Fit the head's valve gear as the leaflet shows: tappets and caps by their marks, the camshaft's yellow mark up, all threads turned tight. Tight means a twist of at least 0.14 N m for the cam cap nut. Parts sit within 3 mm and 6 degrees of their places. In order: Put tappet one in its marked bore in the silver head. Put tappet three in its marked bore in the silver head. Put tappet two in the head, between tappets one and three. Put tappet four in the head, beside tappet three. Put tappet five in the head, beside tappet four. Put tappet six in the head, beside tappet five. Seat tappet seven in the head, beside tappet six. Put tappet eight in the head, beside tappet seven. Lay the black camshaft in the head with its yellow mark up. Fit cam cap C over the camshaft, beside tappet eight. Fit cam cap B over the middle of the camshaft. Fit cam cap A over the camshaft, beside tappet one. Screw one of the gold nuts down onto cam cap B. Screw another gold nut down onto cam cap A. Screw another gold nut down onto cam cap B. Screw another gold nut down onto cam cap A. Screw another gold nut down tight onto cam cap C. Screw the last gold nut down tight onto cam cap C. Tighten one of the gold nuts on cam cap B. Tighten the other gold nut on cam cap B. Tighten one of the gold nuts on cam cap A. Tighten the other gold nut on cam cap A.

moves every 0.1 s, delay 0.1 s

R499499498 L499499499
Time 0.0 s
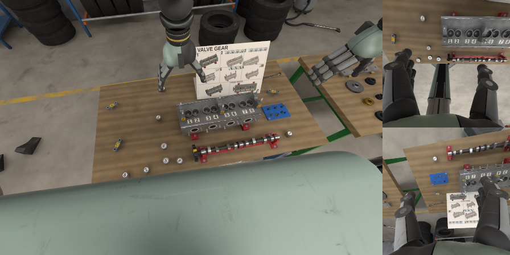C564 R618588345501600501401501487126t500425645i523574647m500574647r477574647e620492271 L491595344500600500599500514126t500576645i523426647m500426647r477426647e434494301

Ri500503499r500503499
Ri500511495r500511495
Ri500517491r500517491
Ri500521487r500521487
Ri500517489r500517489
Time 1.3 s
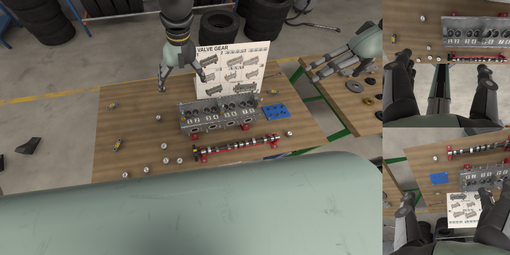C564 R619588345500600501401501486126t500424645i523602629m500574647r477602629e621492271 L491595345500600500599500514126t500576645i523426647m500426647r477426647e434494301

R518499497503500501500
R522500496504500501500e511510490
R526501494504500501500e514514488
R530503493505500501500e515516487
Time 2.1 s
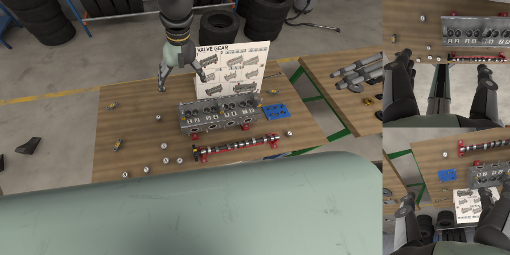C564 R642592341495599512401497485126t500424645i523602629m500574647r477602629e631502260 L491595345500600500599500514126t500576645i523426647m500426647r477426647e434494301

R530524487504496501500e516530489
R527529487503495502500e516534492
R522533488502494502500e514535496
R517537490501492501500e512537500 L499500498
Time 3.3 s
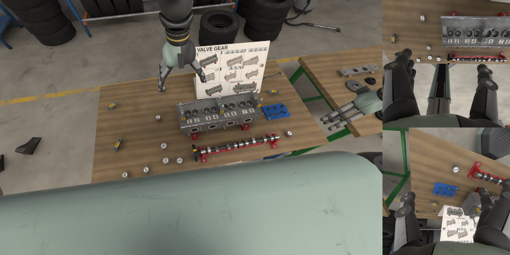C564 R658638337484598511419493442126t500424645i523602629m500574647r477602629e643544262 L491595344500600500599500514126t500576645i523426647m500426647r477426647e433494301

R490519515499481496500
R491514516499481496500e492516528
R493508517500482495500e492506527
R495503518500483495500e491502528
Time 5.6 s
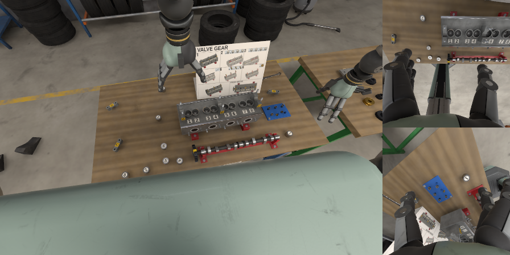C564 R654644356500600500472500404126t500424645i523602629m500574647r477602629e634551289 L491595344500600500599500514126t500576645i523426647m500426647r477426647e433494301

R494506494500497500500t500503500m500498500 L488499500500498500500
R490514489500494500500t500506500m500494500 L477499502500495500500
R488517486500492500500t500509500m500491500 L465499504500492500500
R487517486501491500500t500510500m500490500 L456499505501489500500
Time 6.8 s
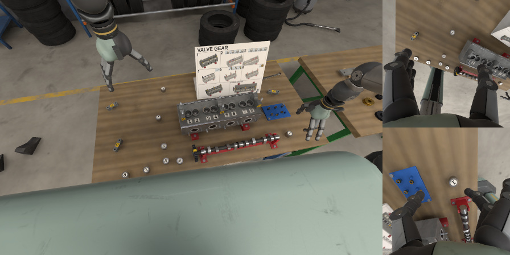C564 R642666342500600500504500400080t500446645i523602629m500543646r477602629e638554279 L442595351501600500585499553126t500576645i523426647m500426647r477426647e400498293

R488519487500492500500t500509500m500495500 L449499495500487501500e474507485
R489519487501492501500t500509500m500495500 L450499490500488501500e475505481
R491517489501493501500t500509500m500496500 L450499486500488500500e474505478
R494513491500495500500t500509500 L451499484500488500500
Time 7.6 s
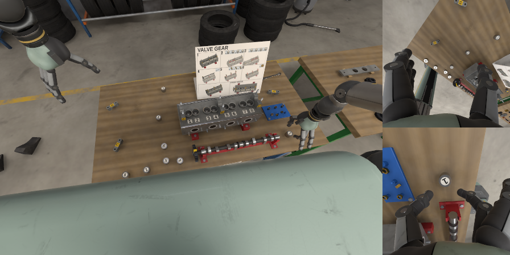C564 R637678336500600500520500402043t500465645i523602629m500526645r477602629e638557279 L399596342501600500559499581126t500576645i523426647m500426647r477426647e376506274

Rt500501501m500508502 L454499484500489500500e486505479
L458499485500489501500
Rt500502500 L468499488500492501500
L478500491500494500500
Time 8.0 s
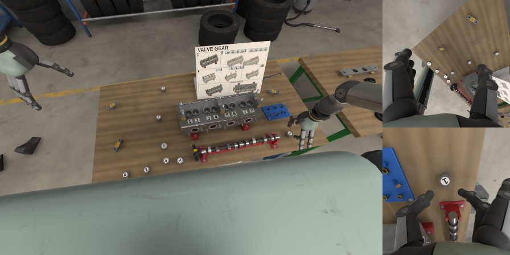C564 R637677336500600500520500402048t500466645i523602629m500532647r477602629e639557279 L380595336501600500545499589126t500576645i523426647m500426647r477426647e369509264

L488500495
hold
L500499499
hold
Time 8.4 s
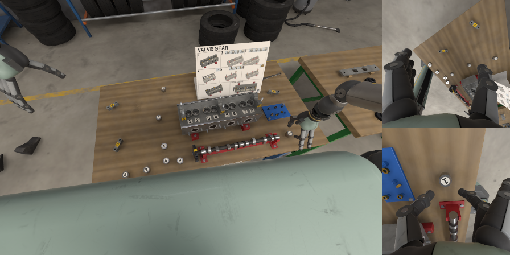C564 R637677336500600500520500402048t500466645i523602629m500532647r477602629e639557279 L376596334501600500541499591126t500576645i523426647m500426647r477426647e367510261

hold
hold
R500499499 L499499498
hold
R500500500
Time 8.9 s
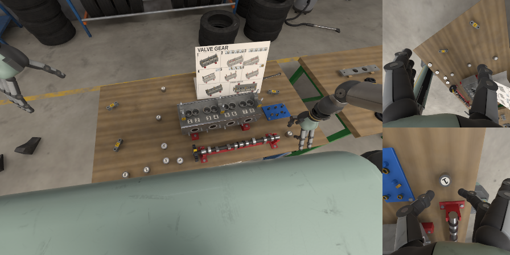C564 R637677336500600500520500402048t500466645i523602629m500532647r477602629e638557279 L376595334501600500541499591126t500576645i523426647m500426647r477426647e367510261

hold
R500499499
hold
R502502499
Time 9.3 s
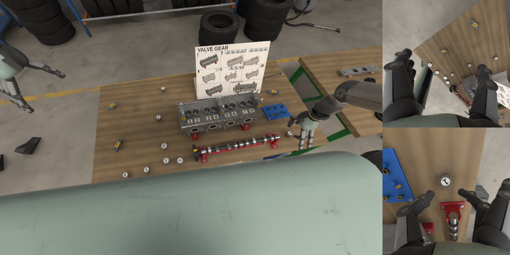C564 R637678336500600500520500402048t500466645i523602629m500532647r477602629e638557279 L376595334501600500541499591126t500576645i523426647m500426647r477426647e367510261

R505509500
R506515501
R504516501
R502516499
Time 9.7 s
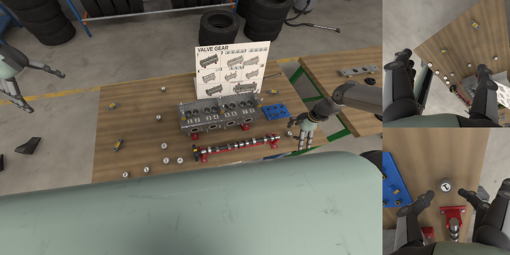C564 R639683337500600500520500402048t500466645i523602629m500532647r477602629e637560282 L376595334501600500541499591126t500576645i523426647m500426647r477426647e367510261

R501514499
R500510499
hold
hold
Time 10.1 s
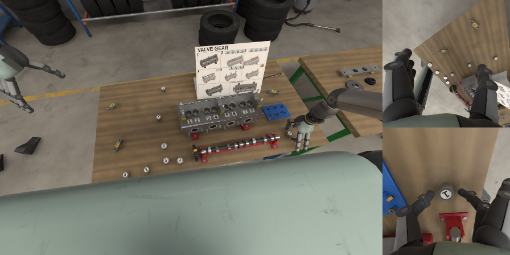C564 R640688337500600500520500402048t500466645i523602629m500532647r477602629e636562284 L376595334501600500541499591126t500576645i523426647m500426647r477426647e367510261

Rt500502500m500498500
Rt500505500m500494500
Rt500509500m500491500
Rt500511500m500489500
Rt500503499m500496499
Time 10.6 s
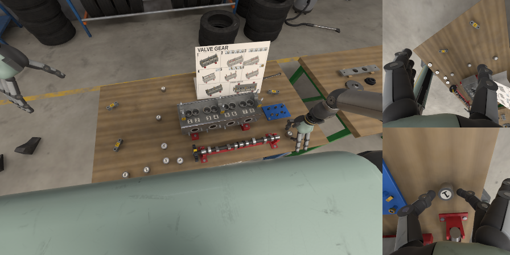C564 R640688337500600500520500402037t500471645i523602629m500526647r477602629e636562284 L376595334501600500541499591126t500576645i523426647m500426647r477426647e367510261

Rt500506498i500498502m500491497r500498502
Rt500502500i500500499m500496499r500500499
Rt500507499i500499501m500491498r500499501
Rt500510498i500496504m500486496r500496504
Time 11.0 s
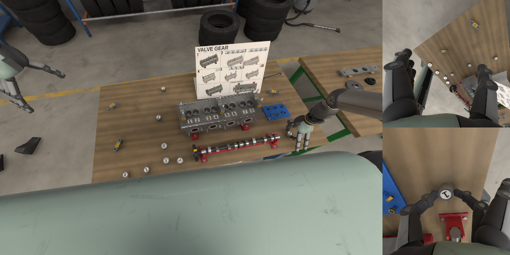C564 R640688337500600500520500402029t500475644i523602630m500522646r477602630e636562284 L376595334501600500541499591126t500576645i523426647m500426647r477426647e367510261

Rt500511497i500494505m500484495r500494505
Rt500511497i500492506m500484495r500492506
hold
Ri500494504r500494504
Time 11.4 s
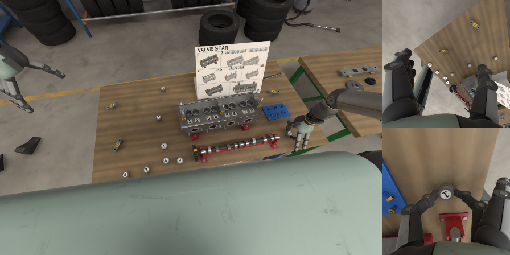C564 R640688337500600500520500402027t500476645i523596635m500521646r477596635e636562284 L376595334501600500541499591126t500576645i523426647m500426647r477426647e367510261

Ri500494504r500494504
Ri500493504r500493504
R499497499
R497488499i500495503r500495503
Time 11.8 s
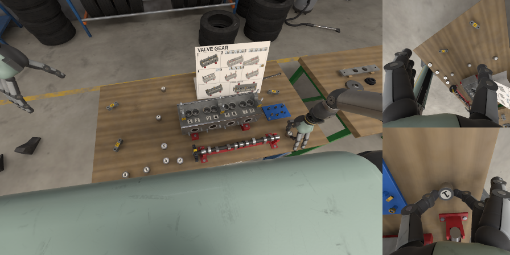C564 R640688337500600500520500402027t500476645i523587641m500521646r477587641e636562284 L376595334501600500541499591126t500576645i523426647m500426647r477426647e367510261

R494477500i500495502r500495502
R483468501
R471462502
R463462503i500496502r500496502
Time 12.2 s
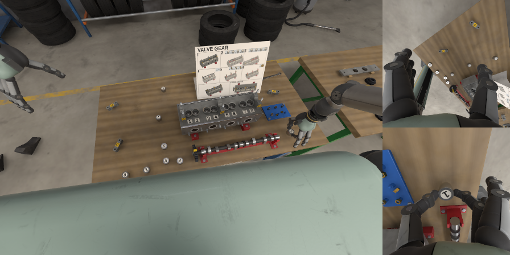C564 R636680337500600500520500402027t500476645i523581644m500521646r477581644e638558281 L376595334501600500541499591126t500576645i523426647m500426647r477426647e367510261

R459465504
R455470505
R453473505e496495512
R451477505500499500500e493497518
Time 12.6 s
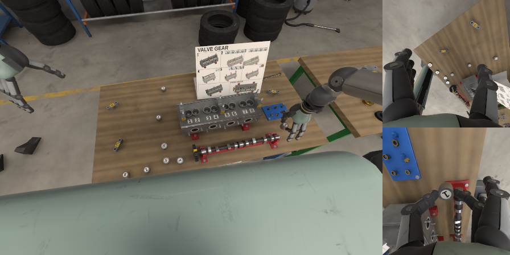C564 R619665339500600500519500402027t500476645i523578645m500521646r477578645e639555279 L376595334501600500541499591126t500576645i523426647m500426647r477426647e367510262

R449479505e491499521
R450480504e489499524
R450480505
R450480505 L500499498
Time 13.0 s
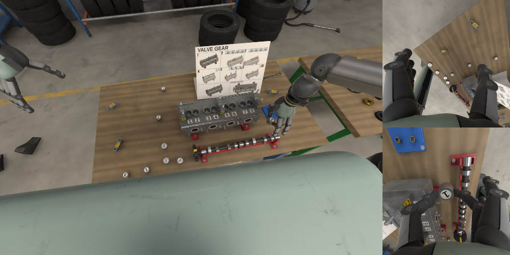C564 R597656342500600500520500402027t500476645i523577645m500521646r477577645e635554287 L376595334501600500541499591126t500576645i523426647m500426647r477426647e367510261

R450480505
R449480505e477493535
R449480505e474484536
R450479505e470478538
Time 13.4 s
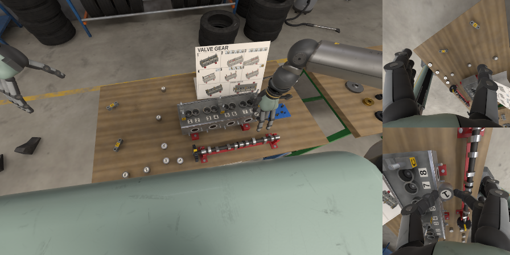C564 R575647344500600500520500402027t500476645i523577646m500521646r477577646e628552300 L376595334501600500541499591126t500576645i523426647m500426647r477426647e367510261

R450480505e465473536
R450483505e461469535
R450485505500500500500e456473533
R449491505e455486530
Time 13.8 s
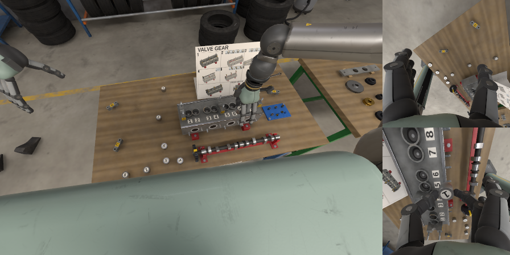C564 R553639347500600500520500402027t500476645i523577646m500521646r477577646e613541315 L376595334501600500541499591126t500576645i523426647m500426647r477426647e368510261

R448497505e452498528
R448503505e451503525
R448508506
R448511506
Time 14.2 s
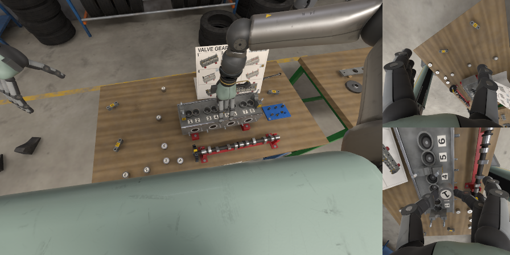C564 R530638350500600500520500402027t500476645i523577646m500521646r477577646e593538327 L376595334501600500541499591126t500576645i523426647m500426647r477426647e368510261

R449512505
R452514504
R458515504
R474517502
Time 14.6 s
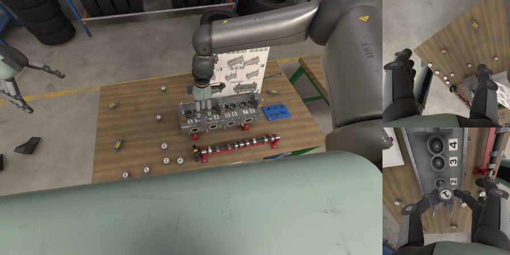C564 R507643352500600500520500402027t500476645i523577646m500521646r477577646e572542334 L376595334501600500541499591126t500576645i523426647m500426647r477426647e368510261

R489518501
R498512500
hold
hold
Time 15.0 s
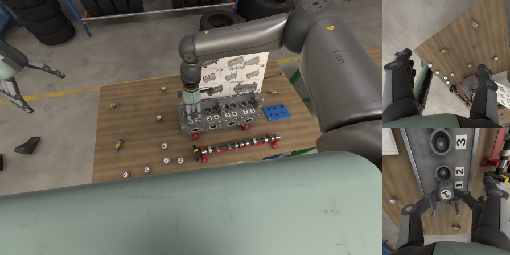C564 R500650353500600500520500402027t500476645i523577646m500521646r477577646e564547335 L376595334501600500541499591126t500576645i523426647m500426647r477426647e368510261

hold
hold
hold
R502499499
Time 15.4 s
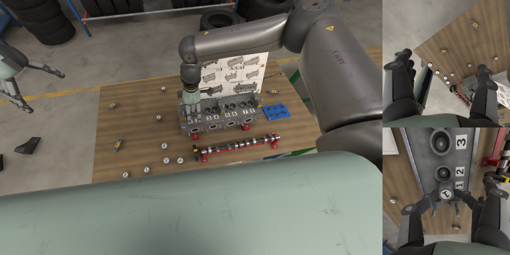C564 R500650354500600500520500402027t500476645i523577646m500521646r477577646e564547335 L376595334501600500541499591126t500576645i523426647m500426647r477426647e368510261

R503499499
hold
hold
hold
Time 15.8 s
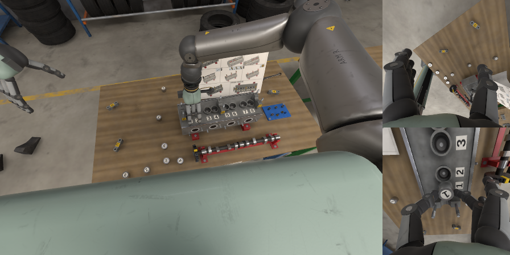C564 R500650354500600500520500402027t500476645i523577646m500521646r477577646e564547335 L376595334501600500541499591126t500576645i523426647m500426647r477426647e368510261

hold
R499500499
R497501499
R496502499
R496502500
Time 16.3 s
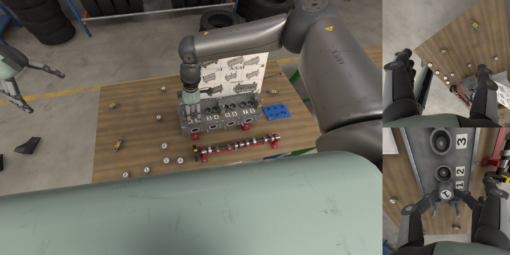C564 R499651354500600500520500402027t500476645i523577646m500521646r477577646e563548335 L376595334501600500541499591126t500576645i523426647m500426647r477426647e368510261

R497502500
R497502499
R498503499
R499504500
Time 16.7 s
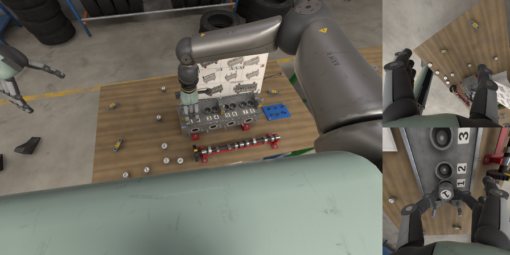C564 R497652354500600500520500402027t500476645i523577646m500521646r477577646e561549335 L376595334501600500541499591126t500576645i523426647m500426647r477426647e368510261

R500504499
R501504499
R501505499
R501505499
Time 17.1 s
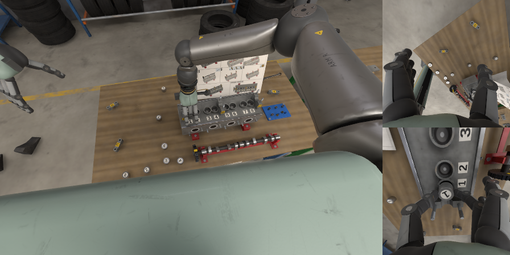C564 R497654354500600500520500402027t500476645i523577646m500521646r477577646e560550335 L376595334501600500541499591126t500576645i523426647m500426647r477426647e368510261

R501505499
R501504499
R501505499
R501506499t500508498m500488497
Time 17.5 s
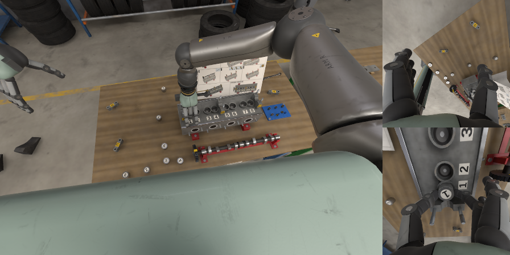C564 R497657354500600500520500402027t500476645i523577646m500521646r477577646e560551335 L376595334501600500541499591126t500576645i523426647m500426647r477426647e368510261

Rt500503499m500496499
R501500499t500499500m500500499
Rm500501500
Rt500499500
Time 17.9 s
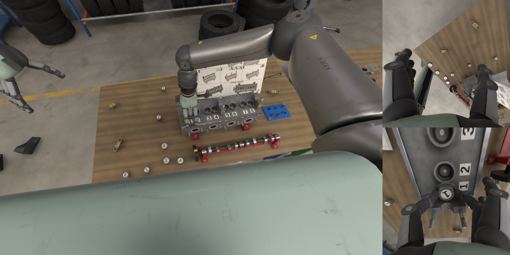C564 R497658354500600500520500402029t500476645i523577646m500523647r477577646e560553335 L376595334501600500541499591126t500576645i523426647m500426647r477426647e368510261

Rt500499500m500501500
Rt500497500m500502500
Rt500493500i500508496m500506500r500508496
Rt500495500i500514492m500505500r500514492
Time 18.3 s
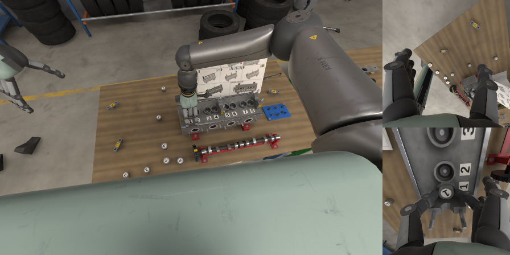C564 R497658354500600500520500402032t500474645i523577646m500524647r477577646e559553335 L376595334501600500541499591126t500576645i523426647m500426647r477426647e368510261

Ri500517490r500517490
Ri500513491r500513491
Ri500512492r500512492
Ri500509493r500509493
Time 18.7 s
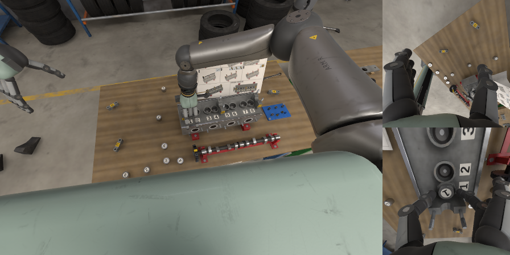C564 R497658354500600500520500402041t500470645i523593637m500529647r477593637e560553335 L376595334501600500541499591126t500576645i523426647m500426647r477426647e368510261

hold
Ri500503497r500503497
hold
Ri500501499r500501499
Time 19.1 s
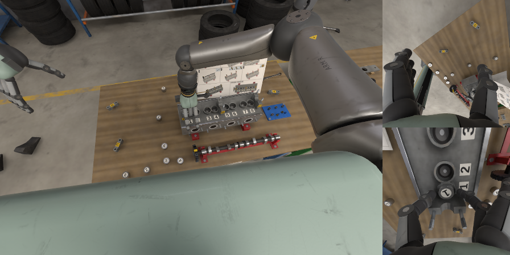C564 R497658354500600500520500402041t500469645i523602630m500529647r477602630e560553335 L376595334501600500541499591126t500576645i523426647m500426647r477426647e368510261

R501498499
R501491499
R501481499e500488501
R502471499e502480501
R502464499e503475500
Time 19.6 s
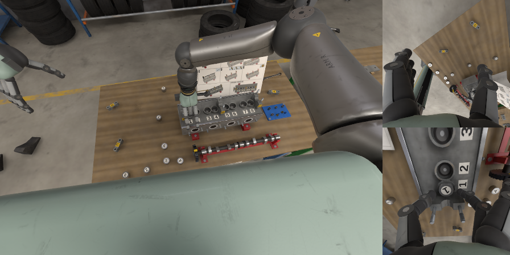C564 R497655354500600500520500402041t500469645i523603629m500529647r477603629e560550335 L376595334501600500541499591126t500576645i523426647m500426647r477426647e368510261

R501463499e501471499
R501466499e498472498
R501473499500500499500e498480498
R502480499e498486498
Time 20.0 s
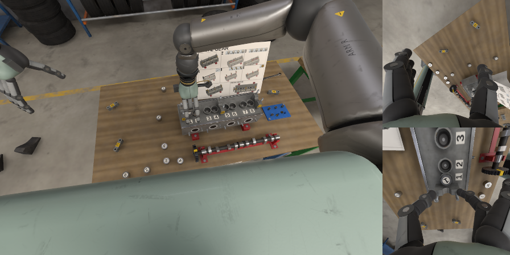C564 R496640354499600500520501402041t500469645i523603629m500529647r477603629e562538335 L376596334501600500541499591126t500576645i523426647m500426647r477426647e368510261

R501489499e499493499
Re499499500
hold
hold
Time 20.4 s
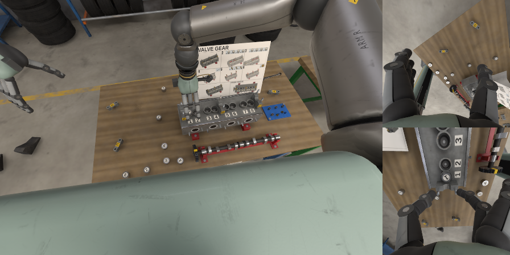C564 R497634354500600501520500402041t500469645i523603629m500529647r477602629e562534334 L376595334501600500541499591126t500576645i523426647m500426647r477426647e368510261

B501500499
B506496492
B516489480
B527481466
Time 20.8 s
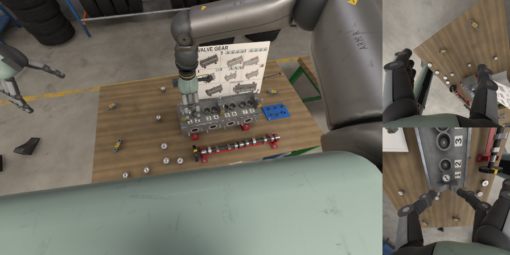C564 R497634354500600501520501402041t500469645i523603629m500529647r477603629e562534335 L376595334501600501541499591126t500576645i523426647m500426647r477426647e369510262

B536475455
B541470448
B543469447
R501498496 B541471449
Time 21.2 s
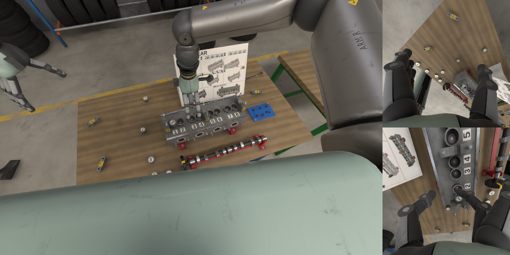C564 R497634355500600500520500402041t500469645i523603629m500529647r477603629e563534335 L377596335501600500542499591126t500576645i523426647m500426647r477426647e369510262

B534475455
B525481465
B516489479
hold
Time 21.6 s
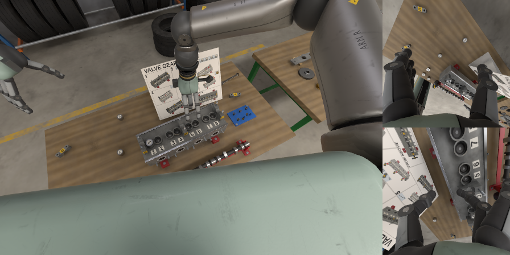C564 R496634353500600500520500402041t500469645i523603629m500529647r477603629e562534333 L376595332501600500541500591126t500576645i523426647m500426647r477426647e367510259

hold
hold
hold
hold
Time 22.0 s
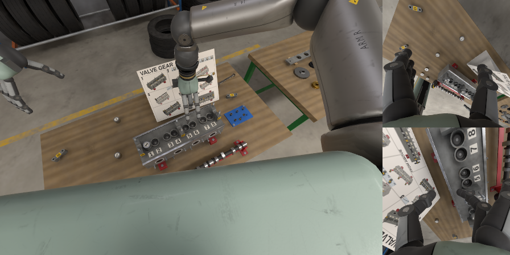C564 R497634354500600501520501402041t500469645i523603629m500529647r477602629e562534335 L376595333501600501541499591126t500576645i523426647m500426647r477426647e368510261

hold
hold
hold
hold
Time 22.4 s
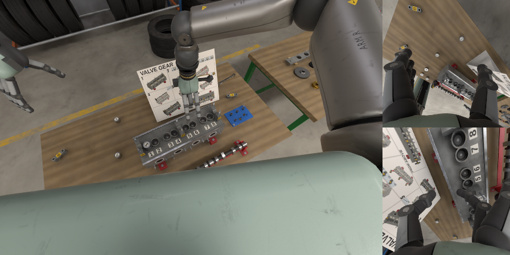C564 R497634354500600500520500402041t500469645i523603629m500529647r477602629e561534334 L376595334501600500541500591126t500576645i523426647m500426647r477426647e368510260

hold
Li500499500r500499500
Li500494497r500494497
Li500484492r500484492
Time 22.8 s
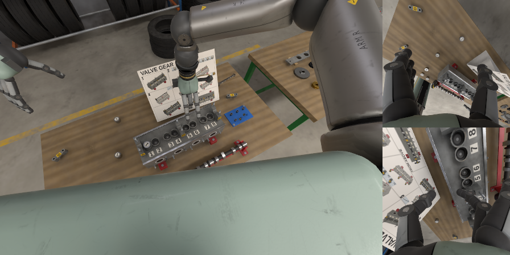C564 R497634354500600500520500402041t500469645i523603629m500529647r477602629e562534335 L376595334501600500541499591126t500576645i523426646m500426647r477426646e368510261

Li500480488r500480488
Li500482489r500482489
Li500487491r500487491
Li500492494r500492494
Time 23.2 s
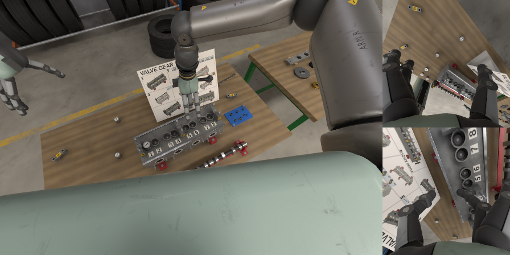C564 R497634354500600500520500402041t500469645i523603629m500529647r477602629e562534334 L376595334501600500541499591126t500576645i523407637m500426647r477407637e368510261

Li500494495r500494495
hold
R505499500 L502502500500499500500t500497500m500503500
R515497500500501500500 L504511503500496500500t500494500m500506500
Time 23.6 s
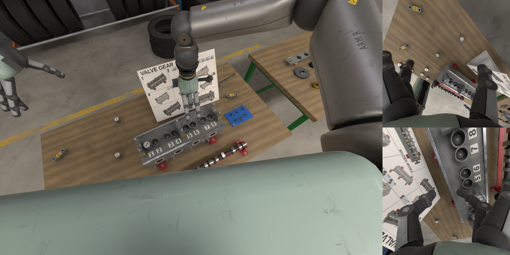C564 R497634354500600500520500402041t500469645i523603629m500529647r477602629e562534334 L376595334501600500541499591126t500576645i523398630m500426647r477398630e368510261

R526495500500502500500 L506522506500493500500t500491500m500509500
R538493501500503500500 L507530508500490500500t500490500m500510500
R548492502500503500500 L508534510500488500500t500490500m500510500e500519518
R552490502500503500500 L508535511501488501500t500492500m500511500e500522519
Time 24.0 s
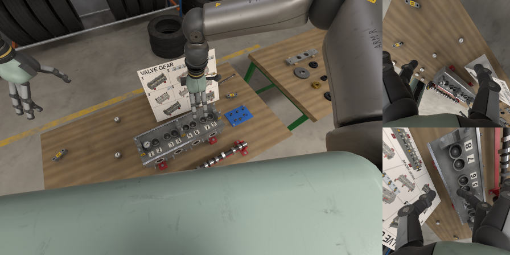C564 R507632355500600500518500402041t500469645i523603629m500529647r477602629e572533333 L378604336501600500532500595114t500567645i523398629m500435647r477398629e368514265

R553490502500504500500e543490486 L507536510501488501500t500493500m500511500e500525519
R552490502500504500500e538484483 L507535510501488500500t500494500m500511500e501525519
R553490502500504500500e538486481 L506536510500488500500t500494499m500511500e504524520
R552490502499504500500e537493480 L507535510500488500500t500493499m500511500e504525519
